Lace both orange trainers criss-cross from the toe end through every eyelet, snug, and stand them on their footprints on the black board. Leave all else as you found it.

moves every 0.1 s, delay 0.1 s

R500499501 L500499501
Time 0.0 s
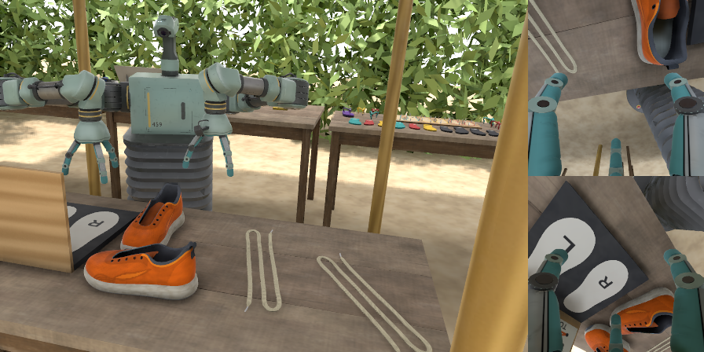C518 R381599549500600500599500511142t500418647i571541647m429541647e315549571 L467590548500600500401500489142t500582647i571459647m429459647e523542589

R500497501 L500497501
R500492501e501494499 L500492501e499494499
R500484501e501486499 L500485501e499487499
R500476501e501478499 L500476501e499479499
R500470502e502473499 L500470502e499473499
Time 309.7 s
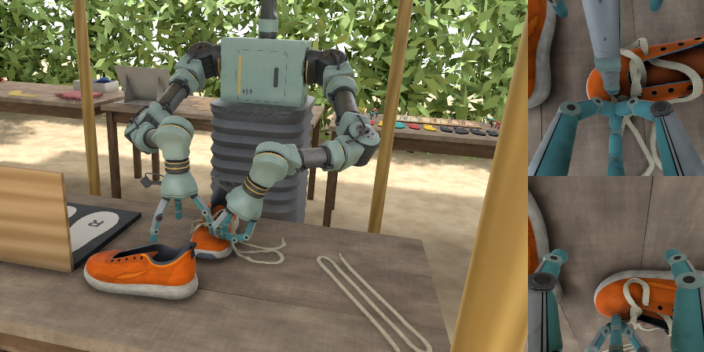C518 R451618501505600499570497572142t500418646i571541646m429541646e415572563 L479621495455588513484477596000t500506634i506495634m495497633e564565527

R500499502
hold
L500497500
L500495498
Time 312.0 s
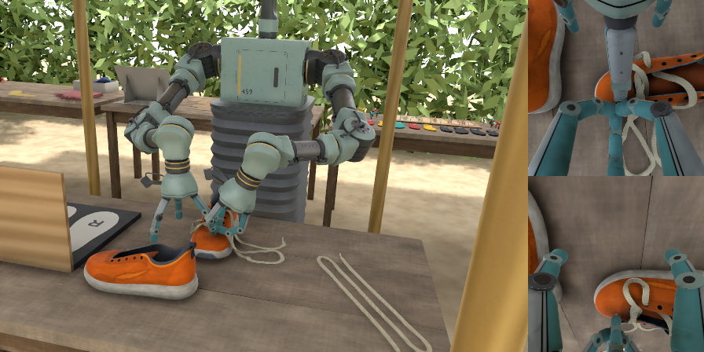C518 R451618501505600499570497572142t500418646i571541646m428542646e415572563 L475616493457589513484478596000t500506634i506495634m495497634e560562525

hold
L501497501
L501496501
hold
Rm504498502
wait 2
R499497502 L503499500
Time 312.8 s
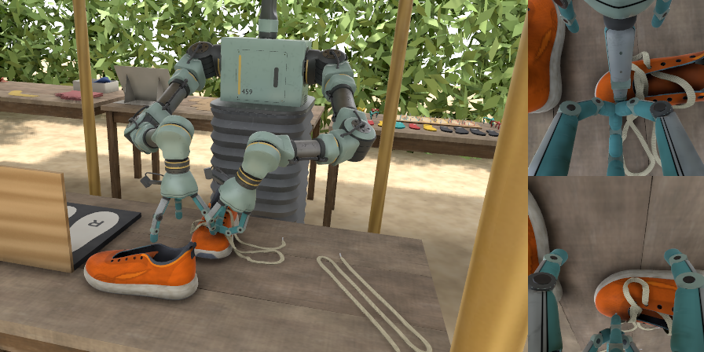C518 R452618501506600498570497572142t500418646i571541646m428541647e415572563 L475615493457589513484478596000t500506634i506495634m495497634e560562525

R498494502m505498502 L506500500
R494488502 L507499500
R489480502 L506497501
R485465503m500500499 L505491501
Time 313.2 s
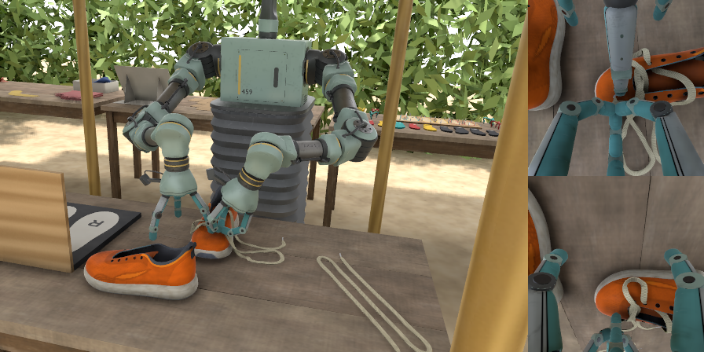C518 R451616501505600499570497572142t500418646i571541646m432540648e414571563 L477616493456589513484478596000t500506634i506495634m495497634e561562525

R485455507500501500500m497501498 L506485501
R495461521500507500500 L507481500
R507476538500514500500m497501499 L508481502499501499500
R517490552500520499500e475495513 L508483505497504494500
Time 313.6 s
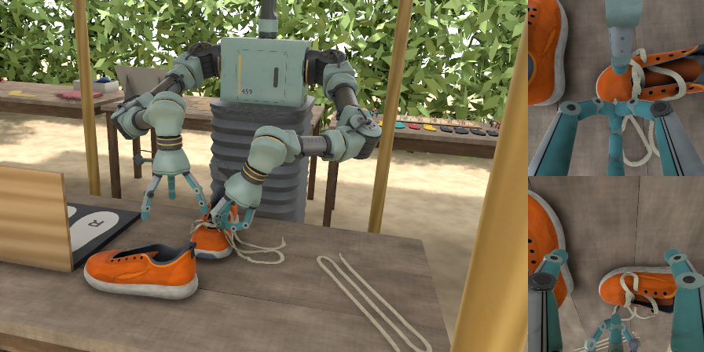C518 R447604505505600498573498569142t500418646i571541646m430540647e406563562 L478611493457589513484478596000t500506634i506495634m495497634e563560524

R520494557500522499500e478498514 L509486510494507488500
R521495558500522499500 L509489513492509484500
R521496558500522499500 L510492515491510482500
R521496557500522499500 L511495515492511481500
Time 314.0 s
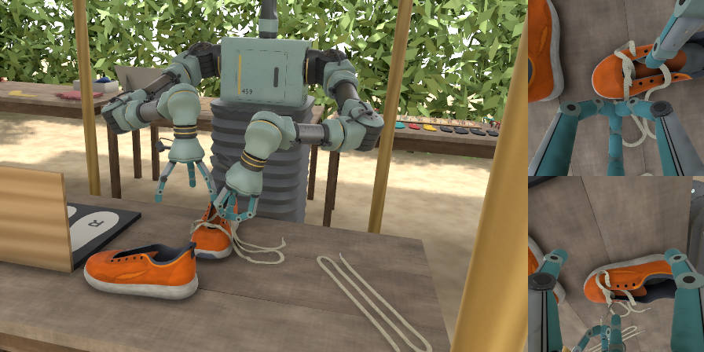C518 R454602523504600496587498549142t500418646i571541646m429541646e398561567 L482607496469595509489487599000t500506634i506495634m495497634e564554522

R521496557500522498500 L511498515493511481500
R521495557500522498500e495492500 L511501515494512481500
R520496554500521498500e499494497 L510503514494511482500
R514496539500515499500 L507503510496508487500
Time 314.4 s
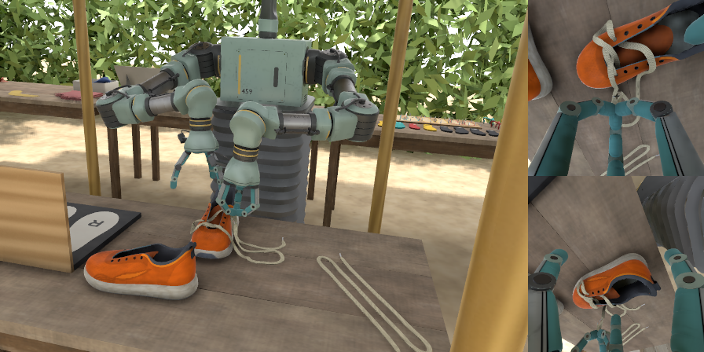C518 R461601542505600494597497525142t500418646i571541646m429541646e394557568 L486607500491600503501497600000t500506634i506495634m495497634e559548520

R508498521 L504501506
L502499502
hold
hold
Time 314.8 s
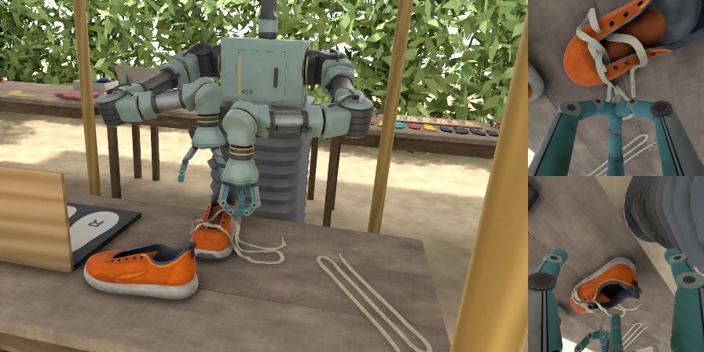C518 R464600549505600493599496515142t500418646i571541646m429541646e394555567 L488608502500600500506500600000t500506634i506495634m495497634e556545519

hold
hold
L504497496498516498500
L509495490496532496500
L512494485495544493500
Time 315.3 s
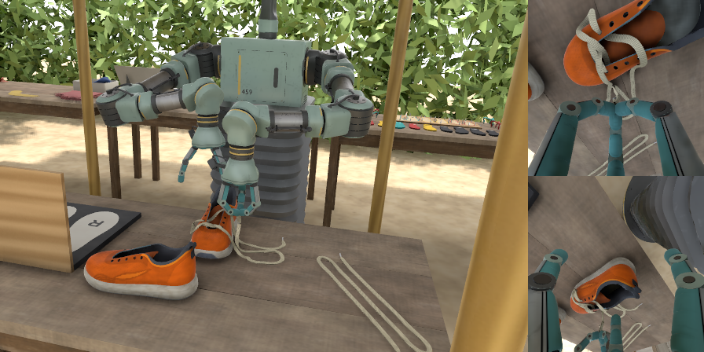C518 R464600549505600493599496515142t500418646i571541646m429541646e394555567 L488608501500600500509500600000t500506634i506495634m495497634e556545519

L513495484495548492500
L513496484496548491500e497507502
L513497484497549490500e497508502
L513498484498548489500e496508502
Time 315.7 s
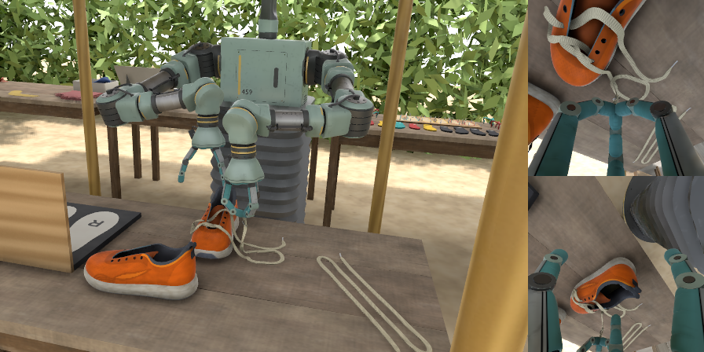C518 R464600549505600493599496515142t500418646i571541646m429541646e394555567 L492607495506599492558503581000t500506634i506495634m495497634e556546519

L513499484499548488500e496508502
L513500484500548487500
L512501484501548487500
L512502484501547486500
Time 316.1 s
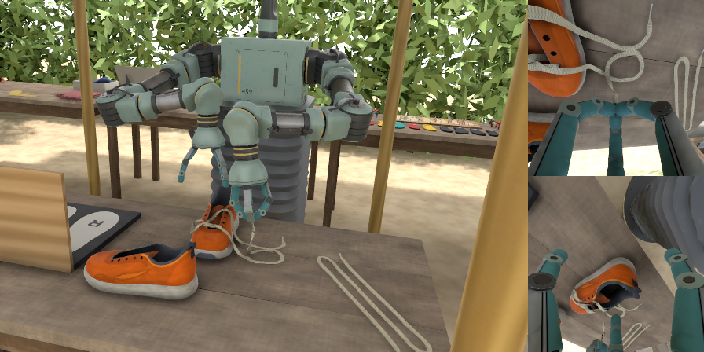C518 R464600549505600493599496515142t500418646i571541646m429541646e394555567 L496607489513598485592493538000t500506634i506495634m495497634e556548520

L512504484502547485500
L512505484503546484500
L512505484503546483500
L511506485504546482500
